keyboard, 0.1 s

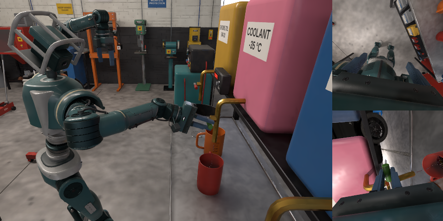R 168 370 671, 95 31 -5, -31 95 -5, 18. L -308 202 1039, 0 100 0, 69 0 -73, 110. Camera 744, 0 42 91, 100 0 0

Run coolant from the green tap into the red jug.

R> f2 i2 x17
